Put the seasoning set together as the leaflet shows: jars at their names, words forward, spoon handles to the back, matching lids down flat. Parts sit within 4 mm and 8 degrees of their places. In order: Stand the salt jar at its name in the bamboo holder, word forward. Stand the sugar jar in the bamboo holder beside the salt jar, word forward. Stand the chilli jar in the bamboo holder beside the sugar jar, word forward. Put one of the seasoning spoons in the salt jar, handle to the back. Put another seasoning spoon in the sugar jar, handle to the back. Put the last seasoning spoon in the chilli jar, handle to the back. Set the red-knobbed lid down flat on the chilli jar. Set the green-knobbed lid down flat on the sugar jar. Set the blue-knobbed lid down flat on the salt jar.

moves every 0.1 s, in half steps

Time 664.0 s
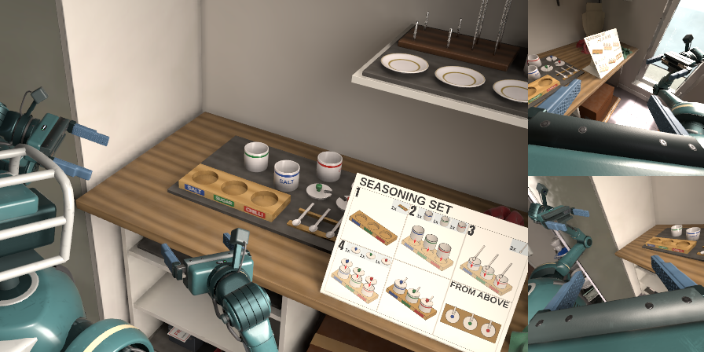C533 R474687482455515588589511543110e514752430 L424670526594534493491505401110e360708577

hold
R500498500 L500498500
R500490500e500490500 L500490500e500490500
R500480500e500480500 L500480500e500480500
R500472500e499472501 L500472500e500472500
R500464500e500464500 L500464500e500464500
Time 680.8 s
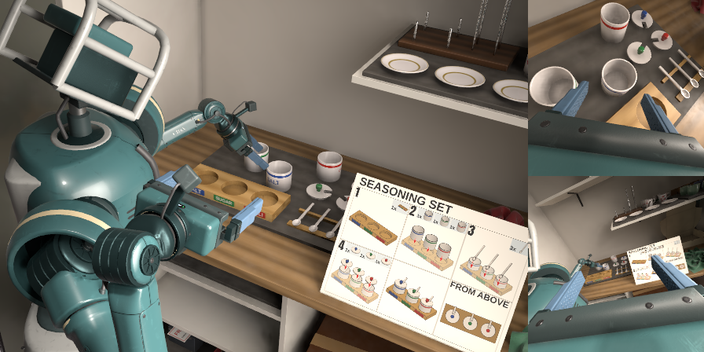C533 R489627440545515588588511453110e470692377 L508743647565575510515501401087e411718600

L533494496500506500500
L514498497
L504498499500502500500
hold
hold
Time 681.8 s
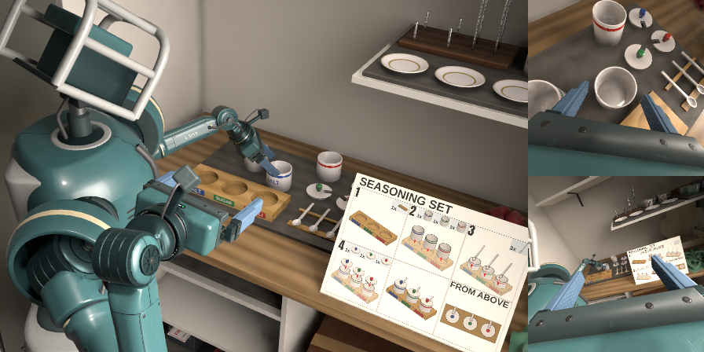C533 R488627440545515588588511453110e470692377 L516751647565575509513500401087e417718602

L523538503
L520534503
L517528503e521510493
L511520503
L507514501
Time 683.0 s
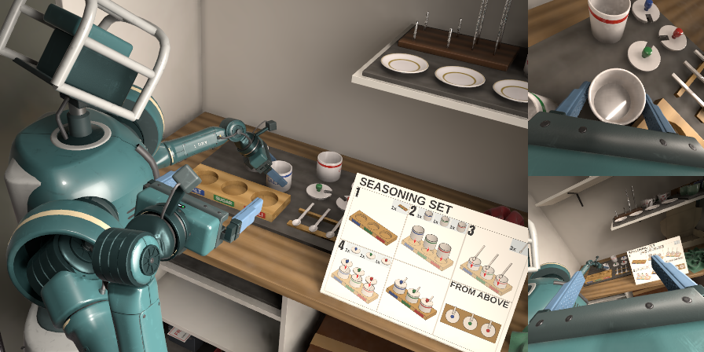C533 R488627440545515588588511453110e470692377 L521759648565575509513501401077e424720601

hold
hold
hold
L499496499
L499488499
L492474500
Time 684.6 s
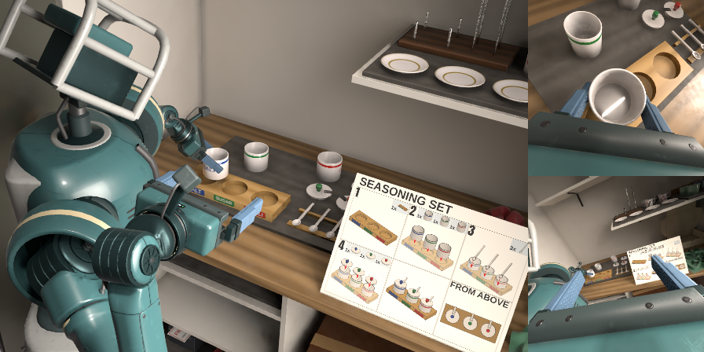C533 R488627440545515588588511453110e470692377 L472748647565575513519501402074e389717586

L446510500499498501500
L472508500500498500500
L489504500
hold
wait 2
L499502501
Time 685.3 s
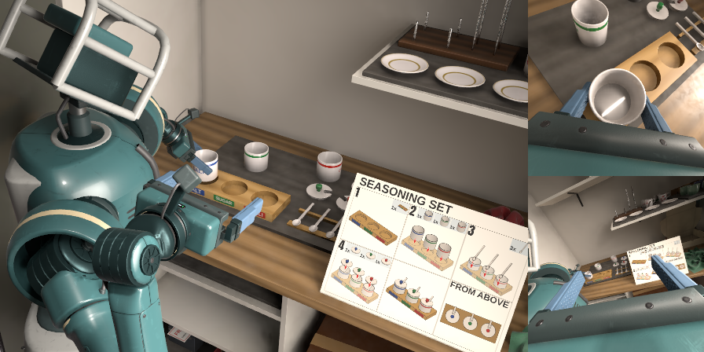C533 R489627440545515588588511453110e470692377 L467750647565575513520500402074e385716582

L499504501499500499500
L500508503
L499510501499500499500
L500510500e507510493
L500510500
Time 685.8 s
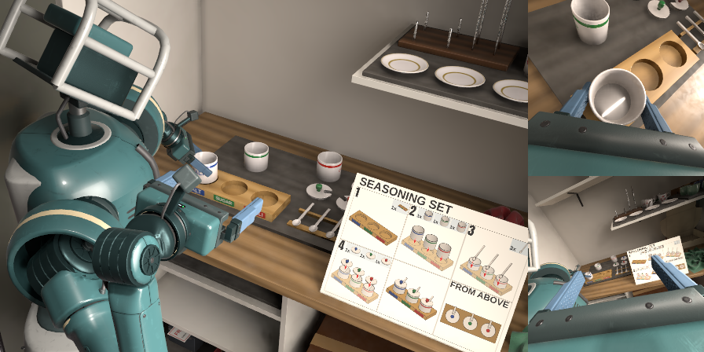C533 R488627440545515588588511453110e470692377 L467752647565575512519499402074e386718581

L500510500
L500510500
L500508500
L500508500
L500508500
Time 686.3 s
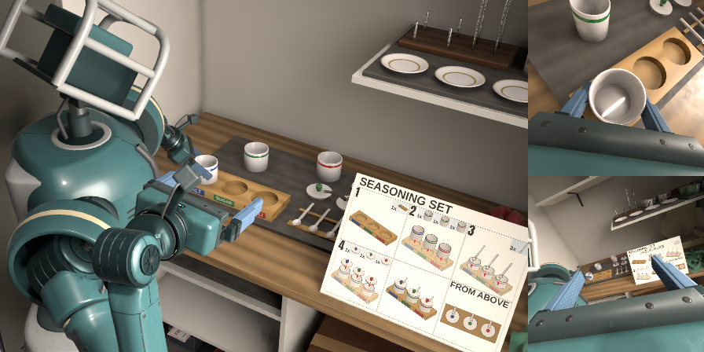C533 R489627440545515588588511453110e470692377 L467755647565575512519499402074e387719581

L500508500
hold
hold
hold
L500502500500500500513
hold
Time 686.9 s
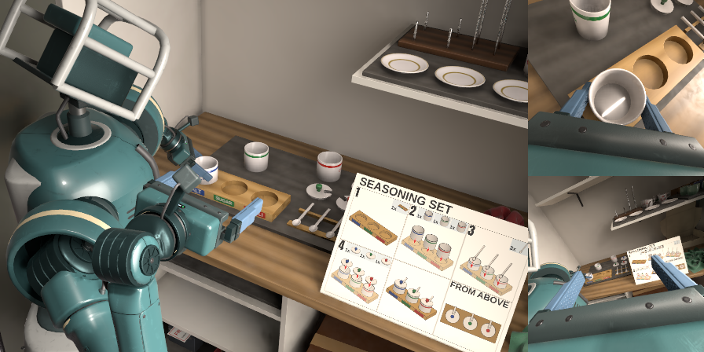C533 R488627439545515588588511453110e470692377 L467756647565575513519499402074e387719580

hold
L500500500
hold
hold
L496492499
L489484497
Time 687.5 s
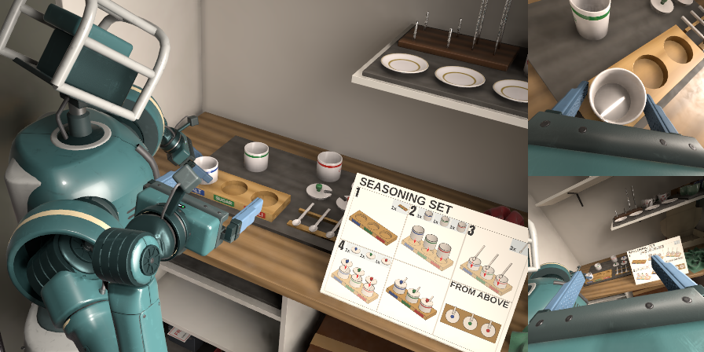C533 R489627440545515588588511453110e470692377 L466755647565575513519499402087e386719580

L482470496
L476458496500498500500
L484456501499488501500
L500460508497478503500
L526472523496460507500
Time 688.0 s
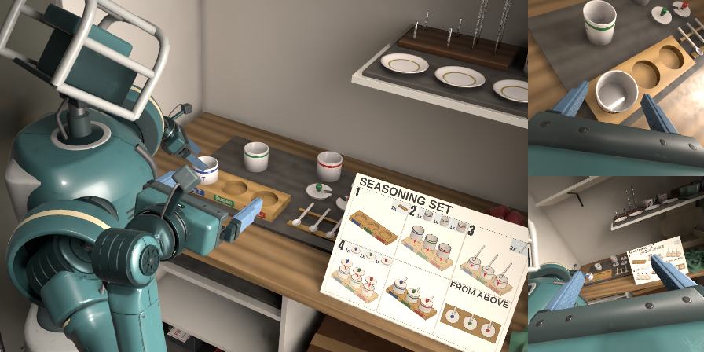C533 R488627439545515588588511453110e470692377 L463745647563576518528499404087e383716580

L550484532496444510500e547522530
L568490539494434511500e578534541
L572494544493426510500
L572494544489422509500
L572494541487422507500e608490579
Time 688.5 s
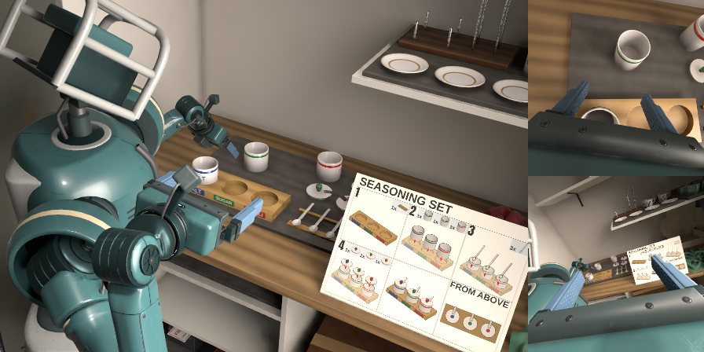C533 R488627440545515588588511453110e470692377 L480743658534583544580499440087e405722592

L574494539487424507500e596450599
L571496537486426506500e595426600
L565496531487428501500e596420585
L558496527489436500500e594424562
L540494520492454500500e572442538
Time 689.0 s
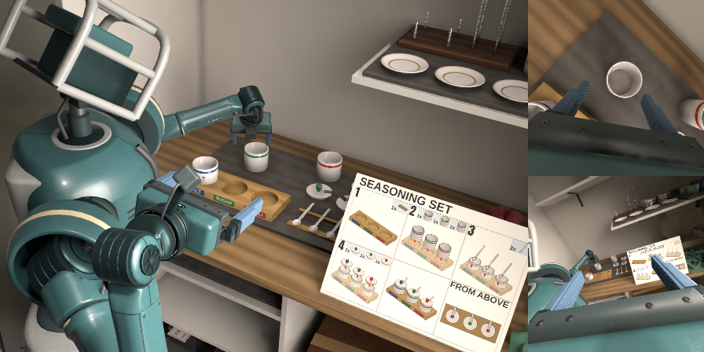C533 R489627440545515588588511453110e470692377 L499742667498588547600501504087e432704616

L524496513494472500500e545462520
L513500504496486499500e521482507
hold
hold
hold
hold
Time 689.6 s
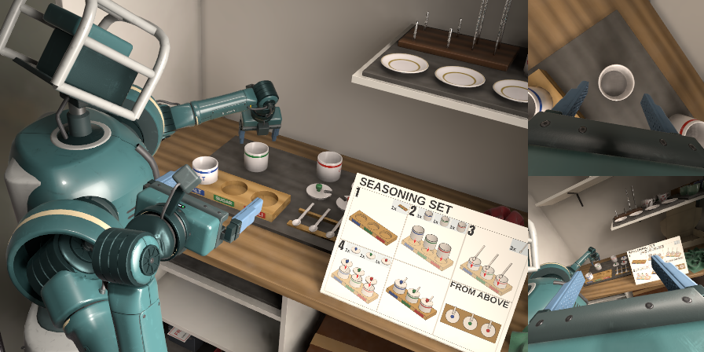C533 R489627440545515588588511453110e470692377 L503741669492590544598501518087e438699618

hold
L501502499
hold
L501502499
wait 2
L499510504
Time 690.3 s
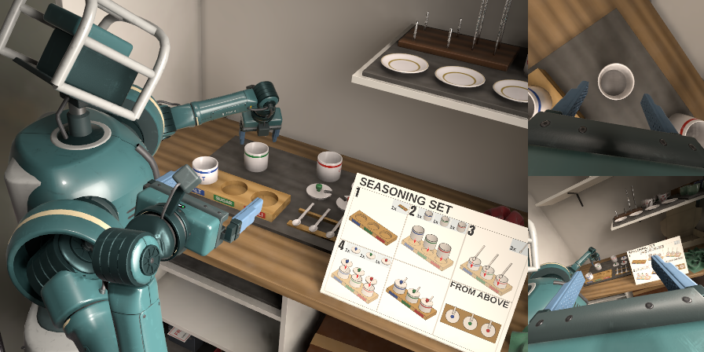C533 R488627440545515588588511453110e470692377 L503742669492590544598501517087e438699618

L500522508e499494504
L500536514e499488507
L499544518500502503500e503488506
L499546518e506492503
L500542517e507500499
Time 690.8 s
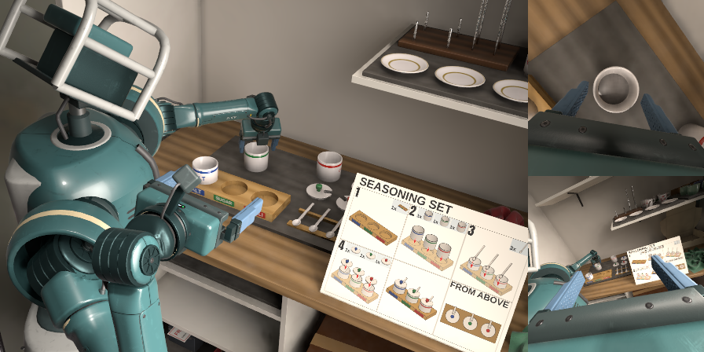C533 R489627440545515588588511453110e470692377 L502752673491590544599502517087e439697619

L499536513e506498500
L499530510e504494501
L499522510
L500516506
hold
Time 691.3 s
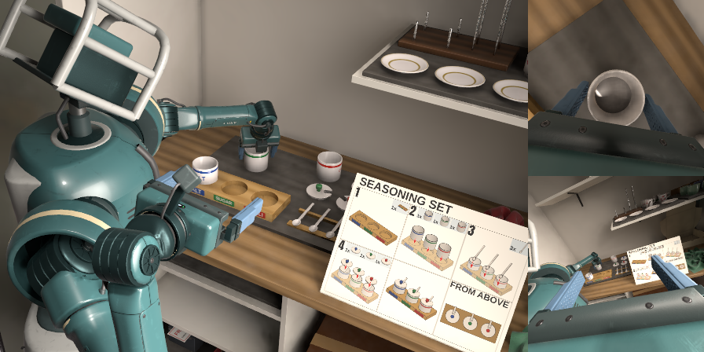C533 R489627440545515588588511453110e470692377 L502759675491590543599502516087e441697619

hold
hold
hold
L499500501
L499498501
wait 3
L500500500500500500477
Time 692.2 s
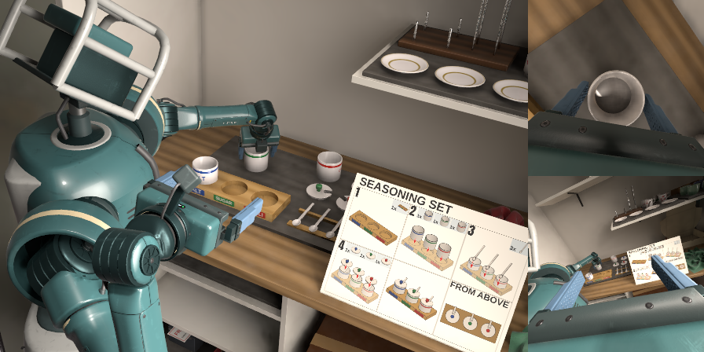C533 R489627440545515588588511453110e470692377 L502759675491590544599502516087e441697619

hold
hold
hold
hold
hold
L500496500
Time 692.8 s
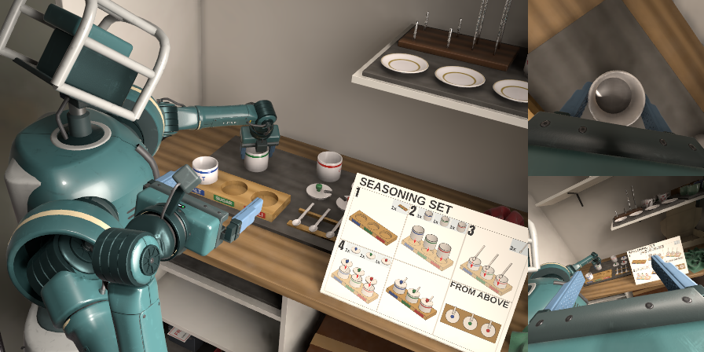C533 R488627440545515588588511453110e470692377 L502759675491590544599502516074e441697619

L499490499500502500500
L497480494500514500500
L497470486500530500500
L497466475499548499500e438476514
L494468463499562499500e425496502
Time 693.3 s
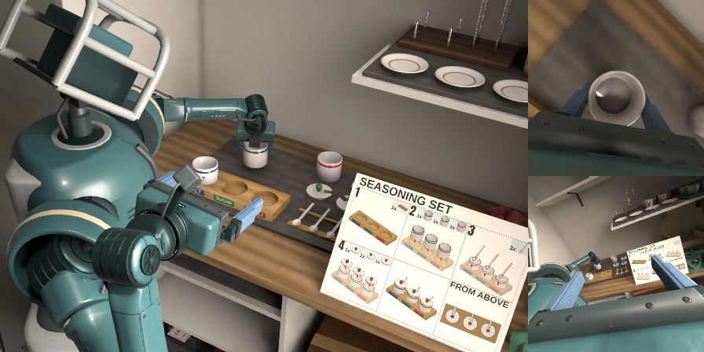C533 R489627440545515588588511453110e470692377 L501752671504590543599501488074e432693622

L493472459501570499500e421504495
L490478456501578499500e422504490
L489484452500584500500
L487490451500586500500
L487496451501586499500e448512479
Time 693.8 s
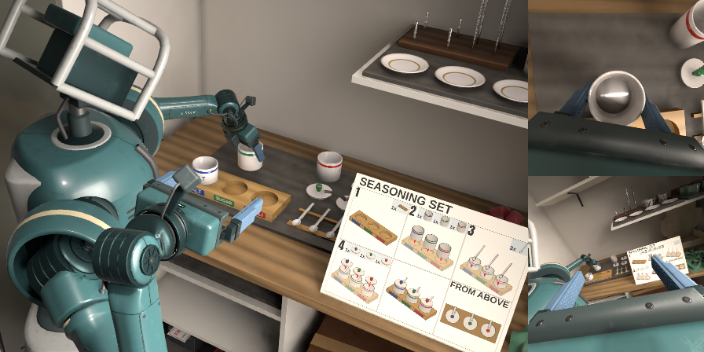C533 R488627440545515588588511453110e470692377 L498747659534590527563500422074e411694619

L486500449501586499500e458510480
L484500448501588501500e467498490
L481500448501588501500
L480500446501586501500
L479500448501586501500
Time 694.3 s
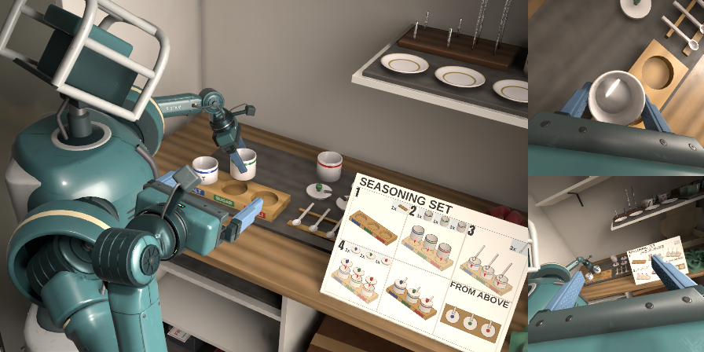C533 R488627440545515588588511453110e470692376 L493747644543590493485500401074e403694616

L476502448500586503500
L477506452501580501500
L480508460500568500500
L484510473499548501500
L490508484501530501500
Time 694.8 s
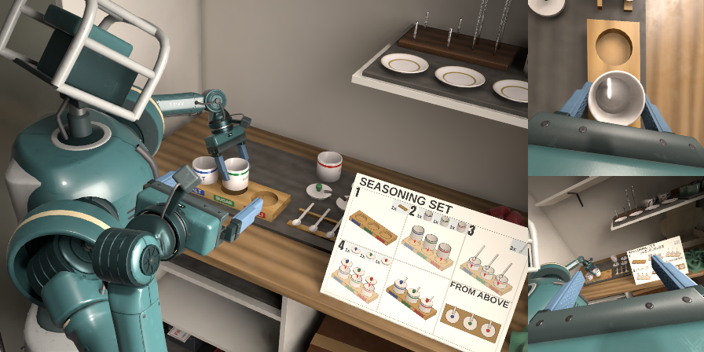C533 R489627440545515588588511453110e470692376 L488749634530590469430498428074e405691618

L496504493501514501500
L500500497500504500500
L500498500
hold
hold
L499502501
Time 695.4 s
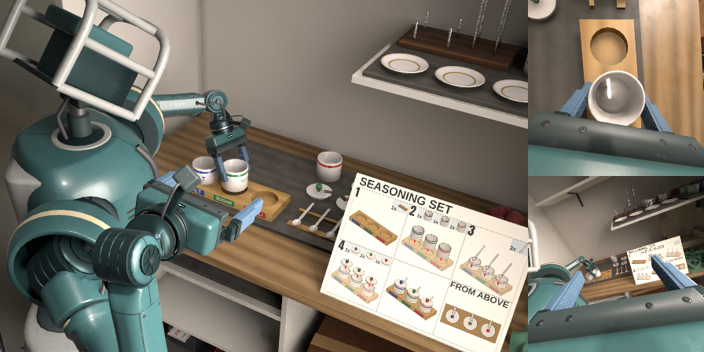C533 R489627440545515588588511453110e470692376 L488750633529590468428498431074e405691618

L497506503
L497508503499498499500
L497510500
L499510499
L500510500
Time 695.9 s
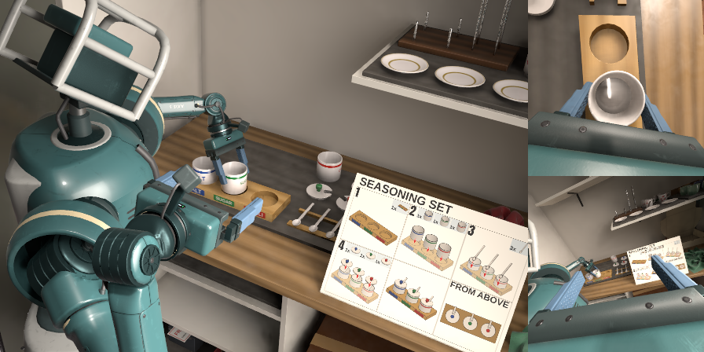C533 R488627440545515588588511453110e470692376 L487752633530590468428498430074e405692618

L501510501
L501508501
L500508500
L500510500
L500510500
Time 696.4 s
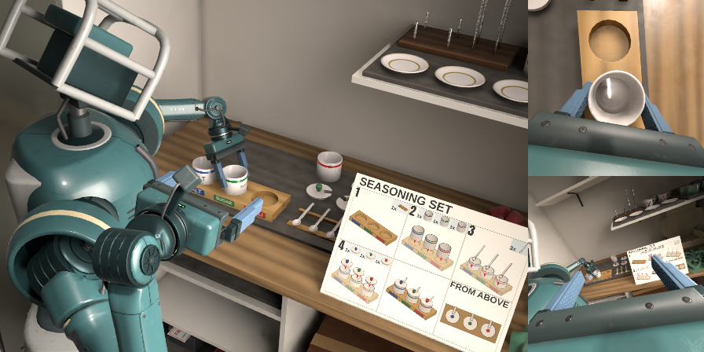C533 R489627440545515588588511453110e470692376 L487755633529590468428498430074e406693618

L500506500
hold
hold
L500500500500500500513
hold
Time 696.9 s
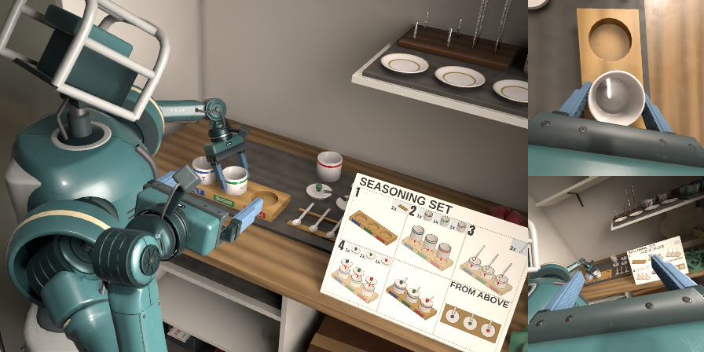C533 R488627440545515588588511453110e470692376 L487756633530590468428499430081e406693617

hold
hold
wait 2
L497492503
L494480506
L490462507
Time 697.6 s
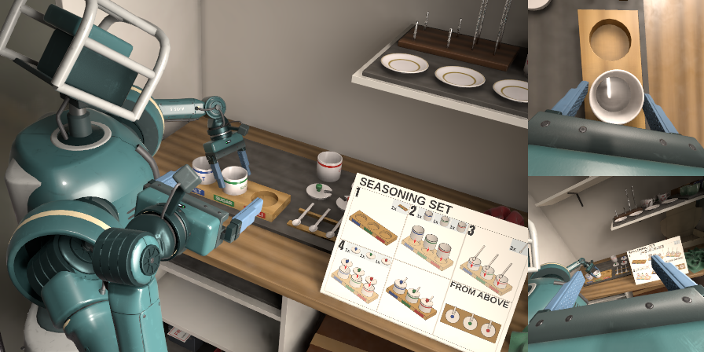C533 R489627440545515588588511453110e470692376 L487754634530590468428499430087e405692618

L487450510500496500500
L490450510500484500500
L493456507500468500500e476516482
L499472501500448500500e470536468
L504484496499430499500
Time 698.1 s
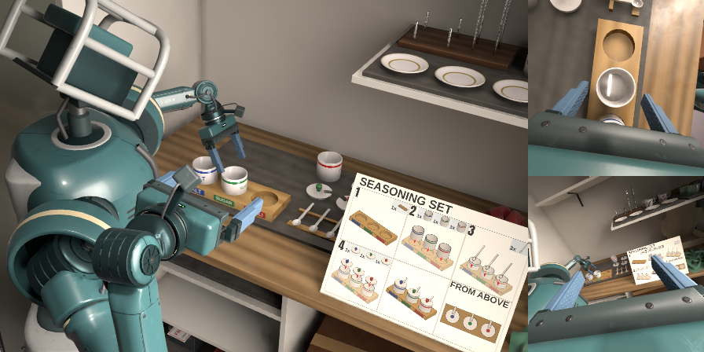C533 R489627440545515588588511453110e470692377 L485742636536590477448499415087e399695613

L506492492499422499500
L504494490499416499500
L504496490499414499500
L501496490497414500500
L501496490497416500500e506530483
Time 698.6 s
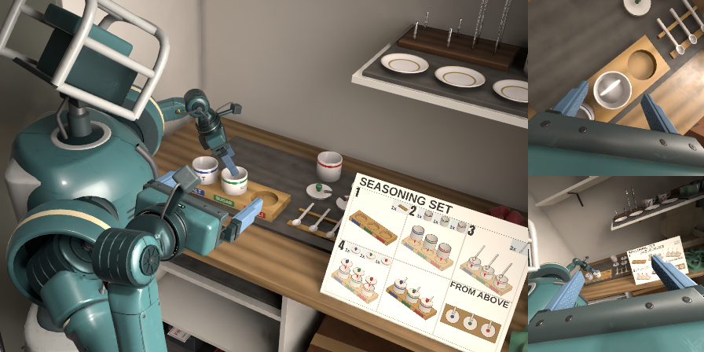C533 R488627440545515588588511453110e470692377 L486740633543590510524500403087e392701606

L500496492497416500500
L499496490499414501500e527520504
L496496490500414500500e538514513
L496496490500420500500e545514514
L496498490497430500500e545494528
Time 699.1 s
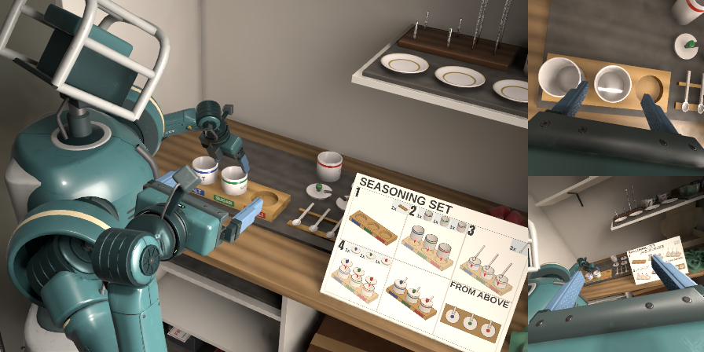C533 R488627439545515588588511453110e470692377 L485739631522590538586500449087e401707606

L497498492497448500500e533474535
L496498496499466501500e518472530
L497500497500484500500
hold
hold
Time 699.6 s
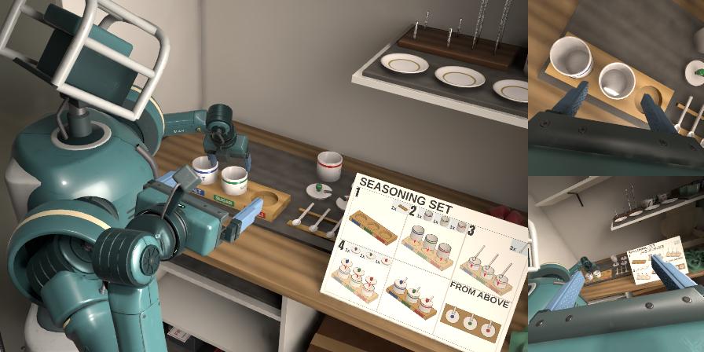C533 R488627440545515588588511453110e470692377 L484739629511590543597500475087e405703612

hold
L503508503e501490507
L506520508499498501500e504482513
L506536514500498503500e506480514
L507546518e509488508
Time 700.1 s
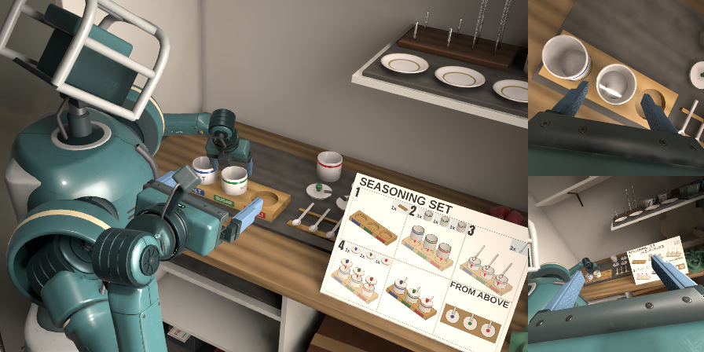C533 R489627440545515588588511453110e470692377 L485744632509590543597502476087e406700614

L507544518e508498503
L507538516500500500500
L506536514
L503532511
L501522507
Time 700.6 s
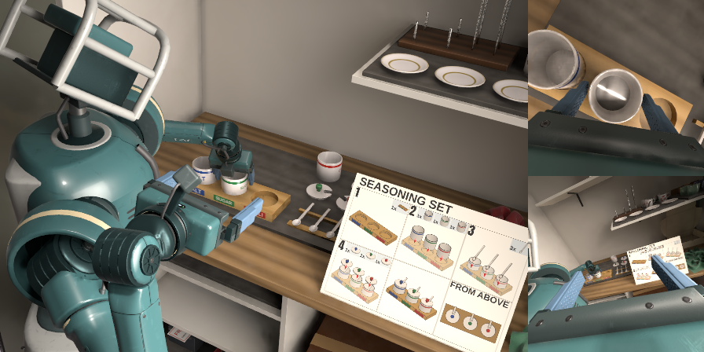C533 R489627440545515588588511453110e470692377 L487755635509590543597502476087e408700614

L501514504
hold
hold
L500500500
hold
L500500500500500500477
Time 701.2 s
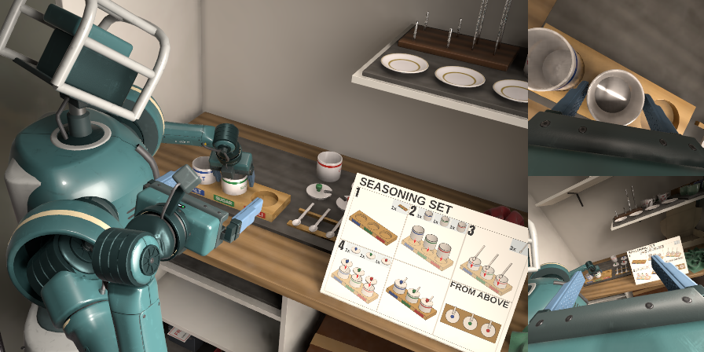C533 R488627440545515588588511453110e470692377 L487756636509590543597502476087e408701614

hold
hold
hold
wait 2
L500498500
L500492500
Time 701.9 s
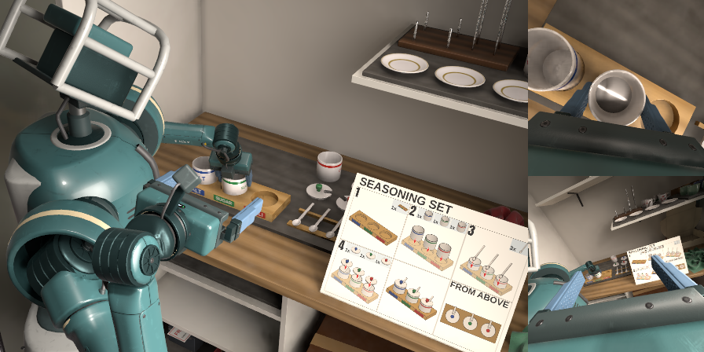C533 R489627440545515588588511453110e470692377 L487756636509590543597502476073e408701614

L500484500500502500500
L501474499500512500500
L503468500500526500500
L503472500500546500500
L504480499500562500500
